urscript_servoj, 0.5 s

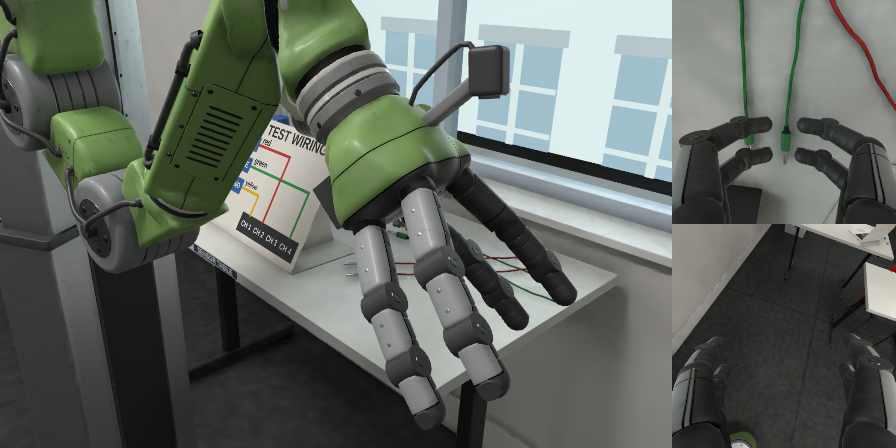R joints 23 -15 58 98 140 118 -144, 538 -390 420, 65 -28 -71, -22 -96 18, 126, tips 18 -74 147, 18 74 147, -18 74 147, -18 -74 147. L joints 66 15 19 50 31 -100 35, 270 621 36, 0 0 -100, -34 -94 0, 23, tips 18 20 131, 18 -20 130, -18 -20 130, -18 20 130. Torso joints 788. Base. Camera 548 -691 609, -31 87 -39, 94 34 0
servoj([0.3994, -0.2589, 1.0117, 1.7098, 2.4432, 2.0638, -2.5161]) # right
rq_move(0) # right
set_thumb([0.018, -0.074, 0.147]) # right
set_index([0.018, 0.074, 0.147]) # right
set_middle([-0.018, 0.074, 0.147]) # right
set_ring([-0.018, -0.074, 0.147]) # right
servoj([1.1495, 0.2564, 0.3253, 0.8687, 0.5369, -1.7494, 0.6131]) # left
rq_move(208) # left
set_thumb([0.018, 0.020, 0.131]) # left
set_index([0.018, -0.020, 0.130]) # left
set_middle([-0.018, -0.020, 0.130]) # left
set_ring([-0.018, 0.020, 0.130]) # left
set_torso([0.788])
set_base([0.000, 0.000, 0.0000])

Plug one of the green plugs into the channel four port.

servoj([1.1506, 0.3249, 0.2264, 0.7783, 0.4678, -1.5857, 0.5433]) # left
rq_move(207) # left
set_base([0.000, 0.000, -0.0005])
